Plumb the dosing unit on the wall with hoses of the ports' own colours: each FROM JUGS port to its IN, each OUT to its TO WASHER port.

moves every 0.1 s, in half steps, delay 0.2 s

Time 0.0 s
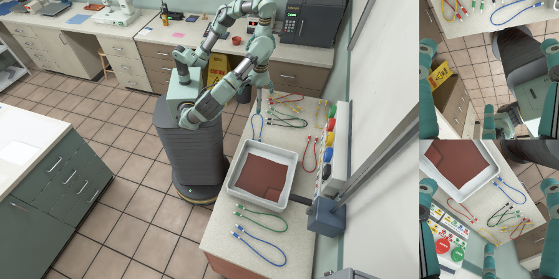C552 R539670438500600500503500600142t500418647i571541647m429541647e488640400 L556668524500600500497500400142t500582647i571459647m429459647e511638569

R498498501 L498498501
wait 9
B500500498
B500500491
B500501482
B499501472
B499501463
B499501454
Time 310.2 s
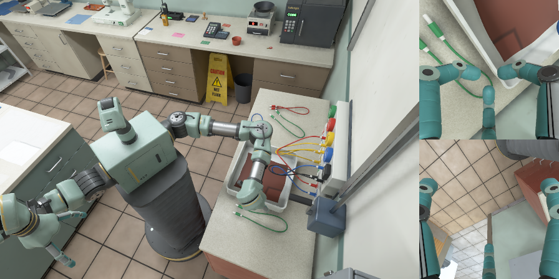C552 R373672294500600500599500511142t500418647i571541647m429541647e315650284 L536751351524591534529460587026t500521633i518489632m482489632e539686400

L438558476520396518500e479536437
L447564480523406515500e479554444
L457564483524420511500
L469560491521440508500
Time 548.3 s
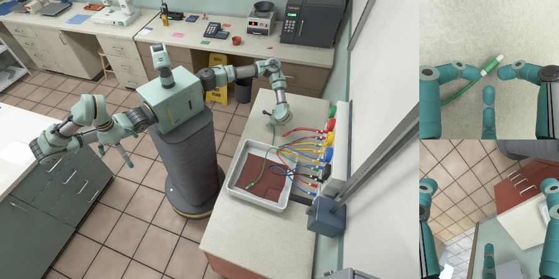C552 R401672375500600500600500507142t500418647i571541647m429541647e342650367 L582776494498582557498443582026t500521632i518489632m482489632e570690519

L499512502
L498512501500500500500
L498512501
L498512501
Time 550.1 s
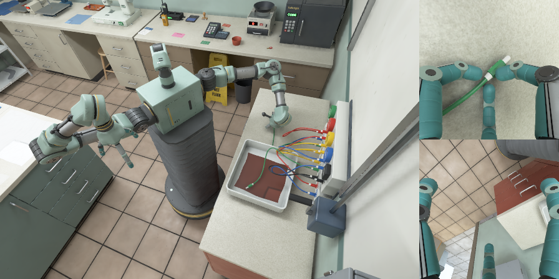C552 R400672375500600500600500507142t500418647i571541647m429541647e342650367 L582780494499582557498443582019t500517632i515491633m485491633e570692518

L499506502i495503500m505502500
Li495503499m505503499
L499506504i495503500m505502500
L499506504i499500500m505502500
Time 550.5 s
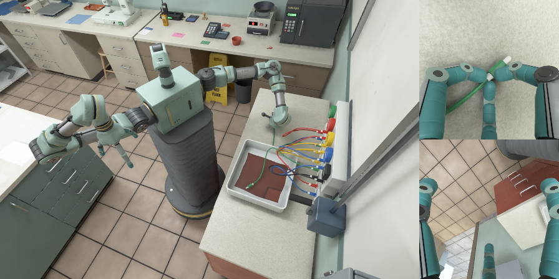C552 R400672375500600500600500507142t500418647i571541647m429541647e342650367 L582780494499582557498443582011t500517632i510494633m489494633e571692518

Lt500498500i496501498m504501498
L498504506t500495498i493502495m506502495
L498498506
L500488506504500501500m506502496
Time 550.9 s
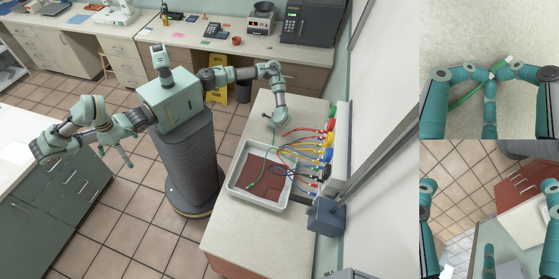C552 R400672375500600500600500507142t500418647i571541647m429541647e342650367 L582780494499582557498443582010t500519632i509497634m491496634e571692517

L501472504508500500500
L499450502518498501500
L498432499533500501500e510480445
L498428499542500500500t500499500e511480432
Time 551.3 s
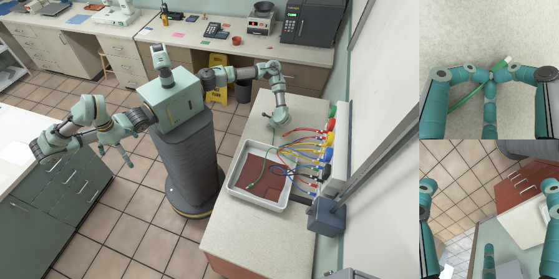C552 R401672375500600500600500507142t500418647i571541647m429541647e342650367 L582779495499581559498441581006t500514630i509497633m491497633e571692517

L498442499535500500500
Li493502496m507501496
L499484502510500501500
L499492502
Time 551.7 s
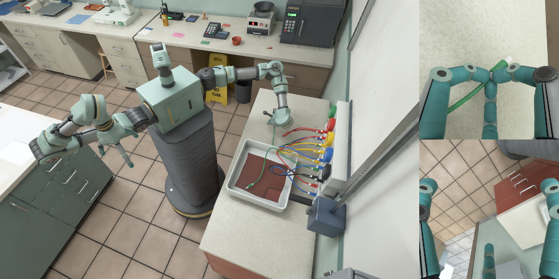C552 R401671375500600500600500508142t500418647i571541647m429541647e342650367 L582770495498571571499429571006t500513630i509497633m491497633e572688509

hold
hold
hold
L496486499499506502500
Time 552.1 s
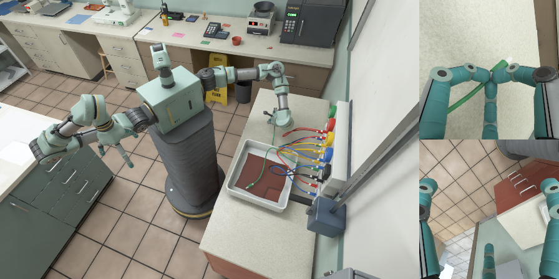C552 R401671375500600500600500507142t500418647i571541647m429541647e342650367 L582767495498566575499424566005t500513630i508498633m491498632e572688507

L495472496501516504500
L494450492503530511500
L493430488506546516500
L498408479510564524500
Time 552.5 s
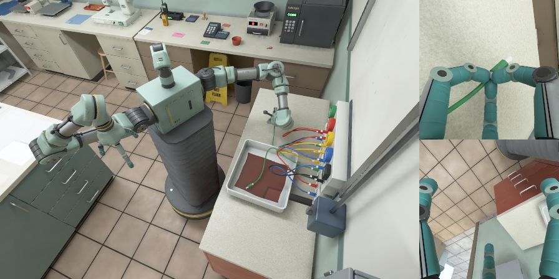C552 R401672375500600500600500507142t500418647i571541647m429541647e342650367 L582766495500565576501424565005t500513630i508498633m491498632e572687508

L503394470512578529500
L514386458520588531500
L527388452526594533500
L540392443534596533500e491428460
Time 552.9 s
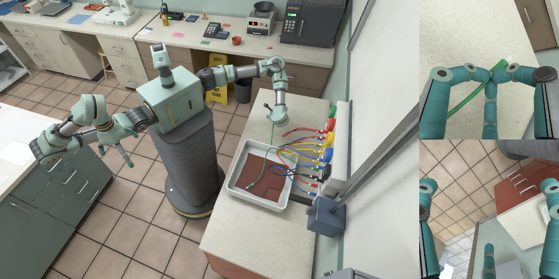C552 R401671375500600500600500507142t500418647i571541647m429541647e342650367 L582753492516564576529424558005t500513630i508498633m491498632e572679508

L552398438541594531500e490430457
L561406434548592529500e490440457
L568420432553590526500e493464467
L574440432558588523500e499496475
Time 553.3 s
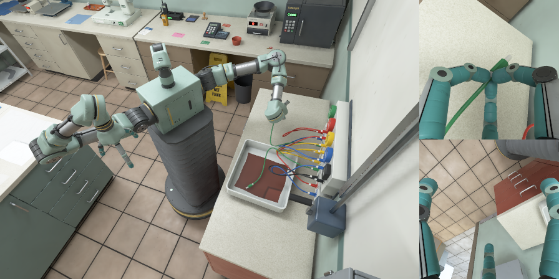C552 R400672375500600500600500507142t500418647i571541647m429541647e342650367 L587738484540558571561426527005t500513630i508498633m491498632e571668503

L580462432563584520500e506526485
L591488433562576516500e512558493
L598508435559568513500e516588503
L598522441548554508500e515600506
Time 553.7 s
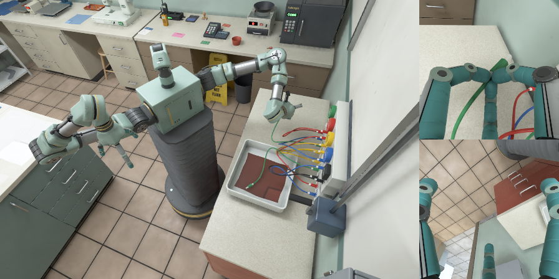C552 R400672375500600500600500507142t500418647i571541647m429541647e342650367 L601725471568545558571438465005t500513630i508498633m491498632e570665499

L593524452538540505500
L579522465525526501500
L564518475515514500500
L544512484506508500500
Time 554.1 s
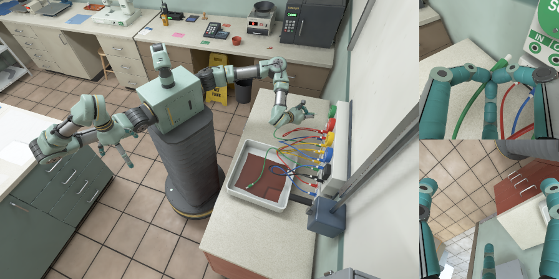C552 R401671375500600500600500507142t500418647i571541647m429541647e342650367 L617727460582535545557458429005t500513630i508498633m491498632e572678499

L526506491
hold
L504500499
hold
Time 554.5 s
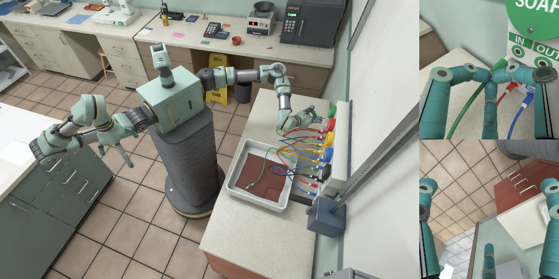C552 R401672375500600500600500507142t500418647i571541647m429541647e342650367 L626729456585533542552464423005t500513630i508498633m491498632e573684498

L499498502
hold
hold
hold
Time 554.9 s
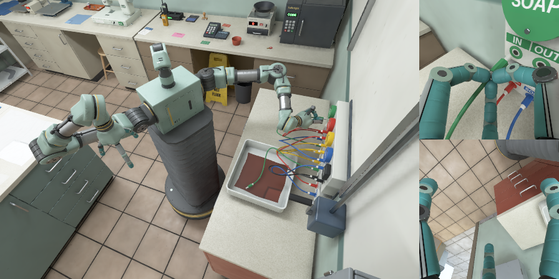C552 R400672375500600500600500507142t500418647i571541647m429541647e342650367 L627730456585533541552463423005t500513630i508498633m491498632e573685498

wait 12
L499496502499500502500
L502494501502500509500
L506492500506500516500
L509492498508500521500
L509492496508500521500
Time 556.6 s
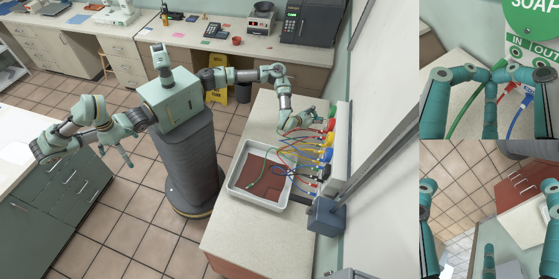C552 R400672375500600500600500507142t500418647i571541647m429541647e342650367 L627729456585534541552464423005t500513630i508498633m491498632e573684498

L505494497506498516500
L502494499
L500496500501500504500
L498496501
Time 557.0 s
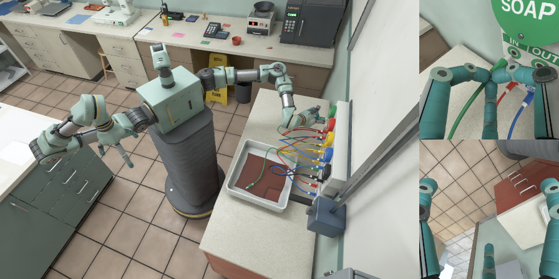C552 R401672375500600500600500507142t500418647i571541647m429541647e342650367 L628729456580541543556474421005t500513630i508498633m491498632e573683497

hold
hold
hold
hold
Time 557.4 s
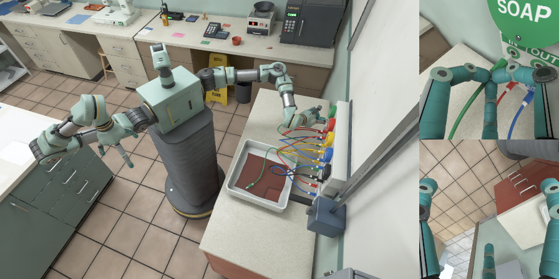C552 R400672375500600500600500507142t500418647i571541647m429541647e342650367 L629729455579542544556475421005t500513630i508498633m491498632e573683497

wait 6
Lm507501497
hold
hold
hold
L499498502
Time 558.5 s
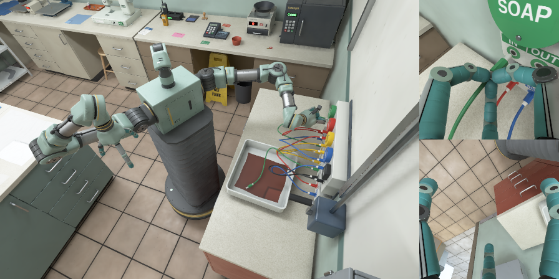C552 R400672375500600500600500507142t500418647i571541647m429541647e342650367 L629729455579542544556475421005t500513630i509498633m491498633e573683497

L501500502497502495500
L506502502497506489500
L508502500497506489500
L511500499498506491500
L513498498
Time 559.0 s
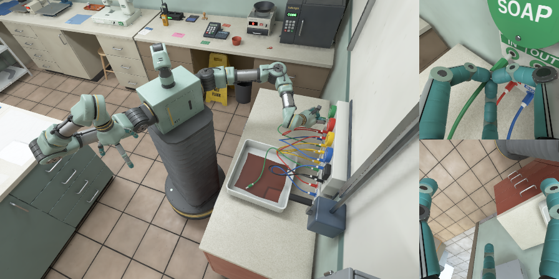C552 R400672375500600500600500507142t500418647i571541647m429541647e342650367 L629729455581540542554472421005t500513630i509498633m491498633e573683497

L513498498
L511498497
L509498496t500499500
Li492503495m508502496
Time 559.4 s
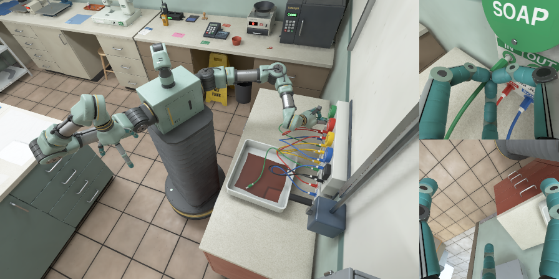C552 R400672375500600500600500507142t500418647i571541647m429541647e342650367 L631729455583538540552471420005t500513630i509497633m491498633e573684498

Li492502496m507502497
L506498500i492503495m508502496
Lt500499500i491504494m508503495
Lt500500501i492503495m507502496
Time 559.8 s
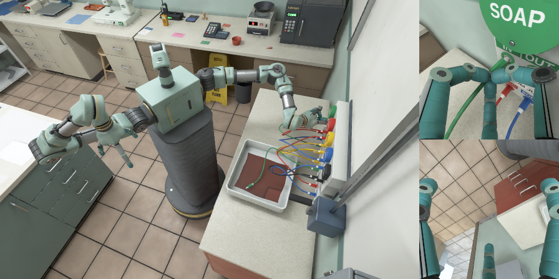C552 R400672375500600500600500507142t500418647i571541647m429541647e342650367 L632729454583538540552471420005t500512630i509497633m491497633e573685497

Lm507502496
Li491503495m508502496
Lt500499499m509503495
L499498502i490504493
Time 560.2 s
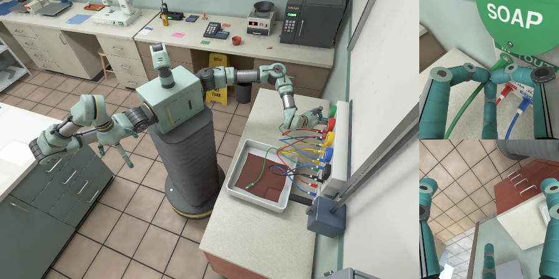C552 R400672375500600500600500507142t500418647i571541647m429541647e342650367 L632729454583538540552471420004t500512630i509497633m491497633e573685497

Li490504494
Lt500499500m510503494
Lt500499500i489504493m510503494
Lt500498499i488504492m511504493
Li487505491m512504492
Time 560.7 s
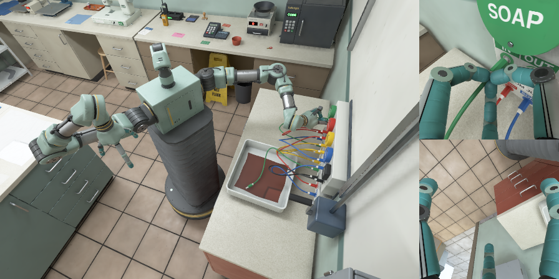C552 R400672375500600500600500507142t500418647i571541647m429541647e342650367 L632729454583538540552470420003t500510629i508498634m491498633e573685497

L504498499499504498500t500497499m513504492
L511496497497510495500t500497499i486505490m513505491
L518496495498514493500i486506490m514505491
L523496492496516491500i485506489m514506490
L528496491496516491500
L532498489t500498499
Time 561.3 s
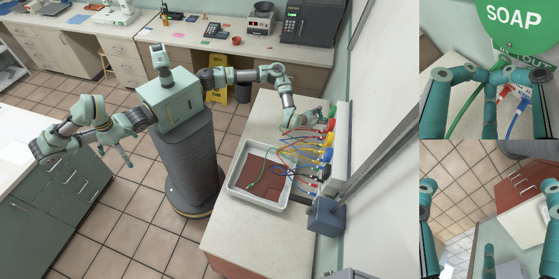C552 R400672375501600500600499508142t500418647i571541647m429541647e342650367 L633729454586537536548469418002t500509629i508497634m491497633e573685498

L531498488499508496500m515507490
L526496491
hold
hold
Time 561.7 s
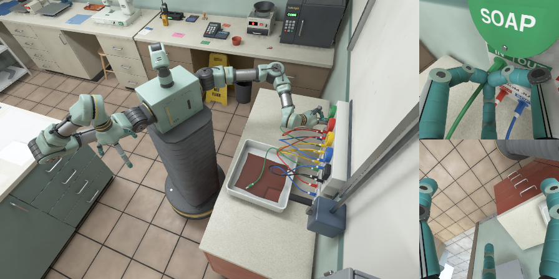C552 R399672375501600500600499508142t500418647i571541647m429541647e342650366 L634729453589534530542467415003t500507628i508494633m490494633e573686500

hold
hold
L507504498500500500500i485511490
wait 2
L509502496
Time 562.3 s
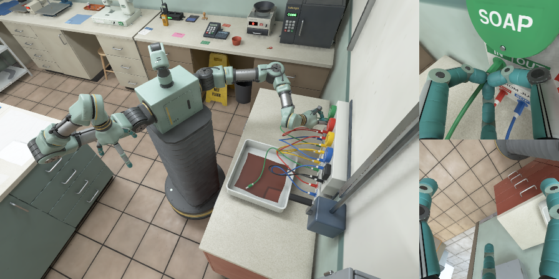C552 R399671375501600500600499507142t500418647i571541647m429541647e342650366 L634729453589534530541467415003t500506628i508493633m491494633e573686500

hold
L509500498
L502502501
L497502503
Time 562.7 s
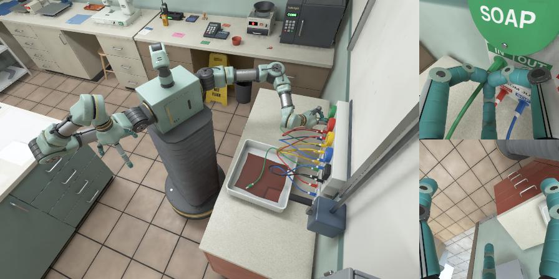C552 R400672375500600500600500507142t500418647i571541647m429541647e342650366 L634730453589534530541467415002t500507628i509495634m492495633e573686500

L490502505
L488502505t500498499
Li484507489
hold
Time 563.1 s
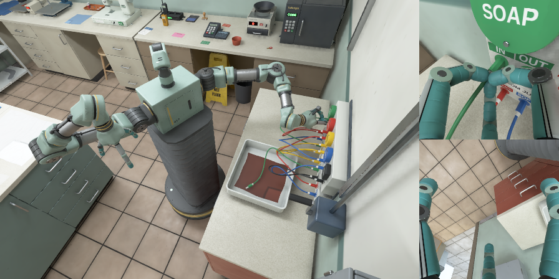C552 R400672375500600500600500507142t500418647i571541647m429541647e342650366 L634730453589534530541467415002t500508629i509497634m492497634e573686501

Lm515505489
L493498502i484506488
hold
Lm514505489
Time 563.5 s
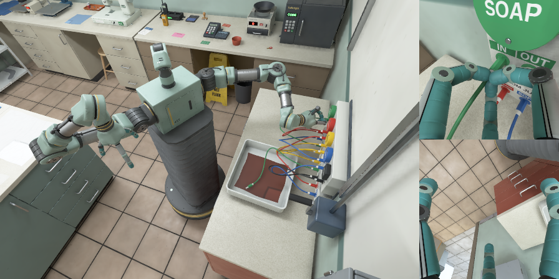C552 R401672375500600500600500507142t500418647i571541647m429541647e342650367 L633730454589534530541467415002t500509630i509499634m492499634e573686502

Lt500499499i489503491m510502492
L496498501t500506501i500497496m499496497
Lt500511503i508492498m491491499
Li510491499m490490499
Lt500506501i509491500m490490500
Li504496500m495496500
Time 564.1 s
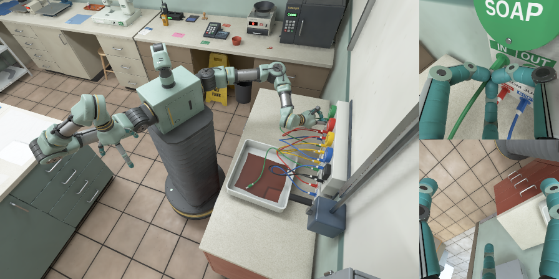C552 R401672375500600500600500507142t500418647i571541647m429541647e342650367 L633730454589534530541467415009t500515631i511497632m489497632e573686502

Lt500501500m499499500
hold
L500498500
L500498500
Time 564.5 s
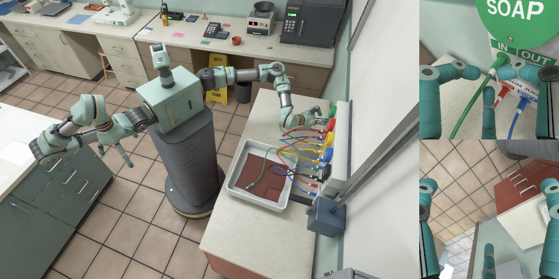C552 R400672375500600500600500507142t500418647i571541647m429541647e342650367 L633730454589534530541467415027t500521632i518489632m481489632e573686502

hold
L500496500
hold
L496494499
L488488499
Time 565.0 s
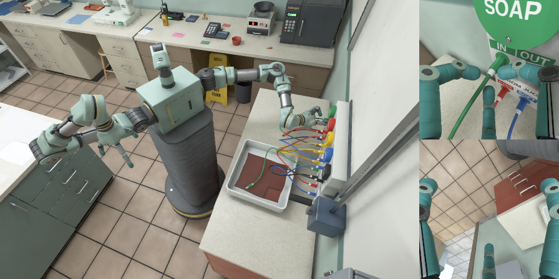C552 R400672375500600500600500507142t500418647i571541647m429541647e342650367 L633730453589534530541467415027t500521633i518489632m482489632e573686502

L478482496
L468474495
L460464495
L449454497
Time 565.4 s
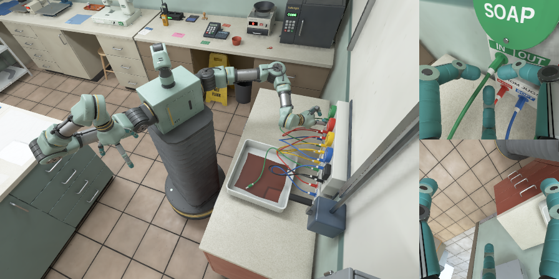C552 R401672375500600500600500507142t500418647i571541647m429541647e342650367 L631729453589534530541467415027t500521633i518489632m482489632e573686502

L442446498
L446448499
L456456500
L471470500
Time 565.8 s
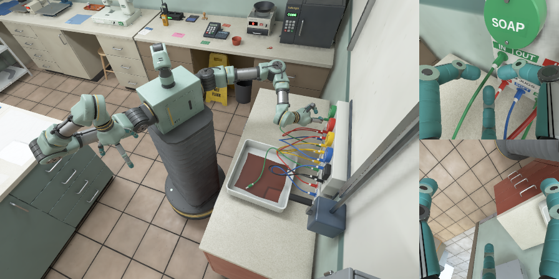C552 R401672375500600500600500507142t500418647i571541647m429541647e342650367 L624722452589534530541467415027t500521633i518489632m482489632e573683502

L485484502
hold
hold
hold
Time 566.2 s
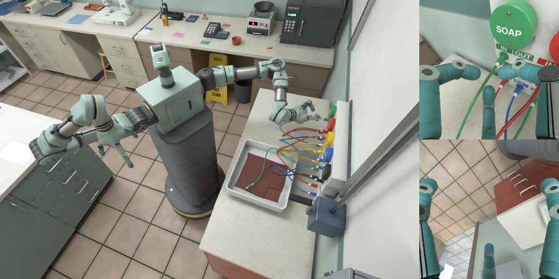C552 R400672375500600500600500507142t500418647i571541647m429541647e342650367 L619717452589534530541467415027t500521633i518489632m482489632e573680502

L489494495491498502500
L477488485481494501500
L458480471460486501500
L443474458441478502500
L428468446422470504500
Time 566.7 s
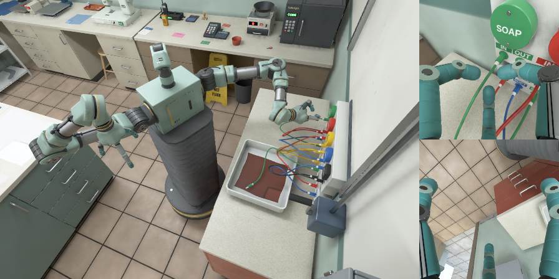C552 R401672375500600500600500507142t500418647i571541647m429541647e342650367 L618717451589536529542464417027t500521633i518489632m482489632e572679502

L419464437409464505500
L415464435404456507500
L414468437402450509500
L418476438403446511500
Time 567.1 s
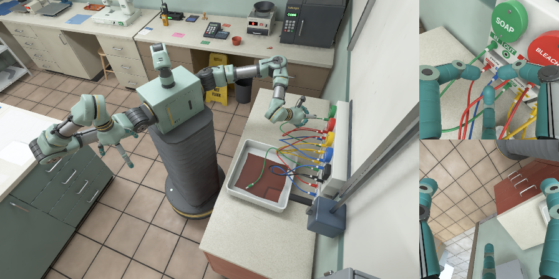C552 R401672375500600500600500507142t500418647i571541647m429541647e342650367 L610714444585545527551441437027t500521633i518489632m482489632e572671495

L418482438404442514500
L419488437408438515500
L417492436409434517500
L417494436413430520500
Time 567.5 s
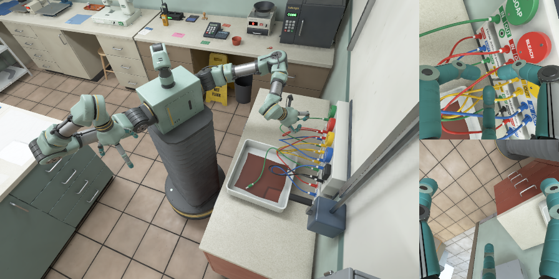C552 R400672375500600500600500507142t500418647i571541647m429541647e342650367 L596710433577561519564423490027t500521633i518489632m482489632e569660488

L417494436416426523500
L419494437422422525500
L419496437426420526500
L419496437429418529500
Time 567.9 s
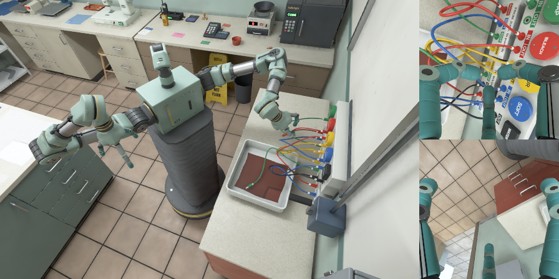C552 R400672375500600500600500507142t500418647i571541647m429541647e342650367 L581710421563577509561444556027t500521633i518489632m482489632e565653482

L419496437433416530500
L418496438436414533500
L420496439441410537500
L423502442445408538500e486494469
